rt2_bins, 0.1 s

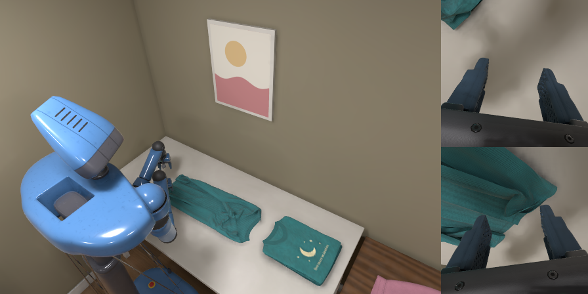R 431 177 899, 29 28 -92, -71 70 -1, 59. L 573 331 898, 15 15 -98, -67 74 0, 60. Base. Camera -323 -958 2286, 58 50 -64, 60 -79 -8

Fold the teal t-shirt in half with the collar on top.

0 128 130 128 128 129 127 94 128 128 128 127 128 130 92 128 128 128
